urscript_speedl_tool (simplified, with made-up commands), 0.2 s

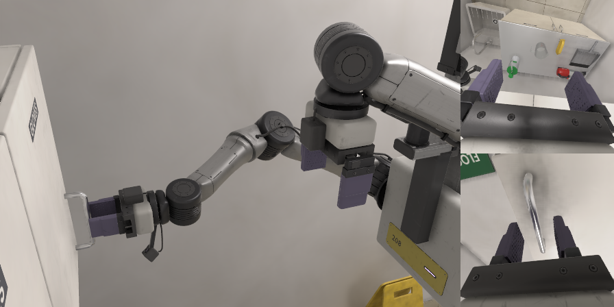R -261 489 668, -95 0 -32, 32 0 -95, 46. L 141 311 517, 0 100 0, 32 0 -95, 94. Base. Camera 2029, 0 46 89, 100 1 0

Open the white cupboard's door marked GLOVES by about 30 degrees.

right: speedl(in_tool([0.001, 0.000, 0.081, 0.00, 0.00, 0.00]), a=5)
right: rq_move(177)
left: speedl(in_tool([0.000, 0.000, 0.000, 0.00, 0.00, 0.00]), a=5)
left: rq_move(0)
set_base([0.000, 0.000, 0.00])
